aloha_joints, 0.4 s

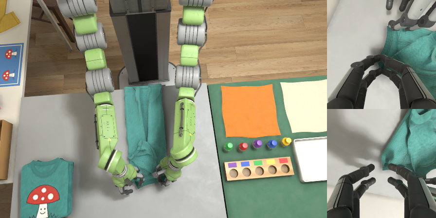R joints -6 15 41 45 160 98 35, 666 -99 47, 30 19 -93, -52 86 1, 30, tips 18 -23 146, 18 23 147, -18 23 146, -18 -22 146. L joints -10 23 24 57 48 -105 66, 652 31 50, 24 -31 -92, -92 -39 -11, 0, tips 19 2 146, 18 -7 148, -18 -4 147, -18 9 145. Torso joints 693. Base. Camera 725 21 1179, -32 3 -95, 10 99 0
[-0.174, 0.398, 0.413, 1.002, 0.839, -1.824, 1.150, 0.00, 0.019, 0.002, 0.146, 0.018, -0.007, 0.148, -0.018, -0.004, 0.147, -0.018, 0.009, 0.145, -0.099, 0.264, 0.712, 0.782, 2.784, 1.713, 0.609, 0.23, 0.018, -0.023, 0.146, 0.018, 0.023, 0.147, -0.018, 0.023, 0.146, -0.018, -0.022, 0.146, 0.693, 0.000, 0.000, 0.000]

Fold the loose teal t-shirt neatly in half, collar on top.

[-0.174, 0.398, 0.412, 1.002, 0.838, -1.823, 1.149, 0.00, 0.019, -0.029, 0.124, 0.018, 0.039, 0.112, -0.018, 0.040, 0.111, -0.018, -0.032, 0.116, -0.097, 0.259, 0.670, 0.792, 2.812, 1.646, 0.704, 0.21, 0.018, -0.022, 0.147, 0.018, 0.021, 0.147, -0.018, 0.022, 0.146, -0.018, -0.022, 0.146, 0.693, 0.000, 0.000, 0.000]
